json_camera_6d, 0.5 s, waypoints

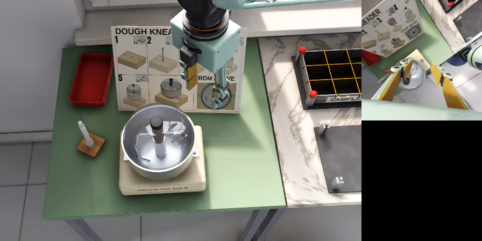R 58 -75 988, 4 47 88, 74 58 -35, 70. Base. Camera 1206, -2 -48 -88
{"arm": {"position": [0.058, -0.075, 0.988], "rotation": [0.676, -0.664, 0.321, 0.736, 0.581, -0.348], "gripper": 0.070}, "base": [0.000, 0.000, 0.000]}

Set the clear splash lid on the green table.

{"arm": {"position": [-0.067, -0.045, 0.963], "rotation": [0.442, -0.791, 0.422, 0.897, 0.379, -0.228], "gripper": 0.070}, "base": [0.000, 0.000, 0.000]}
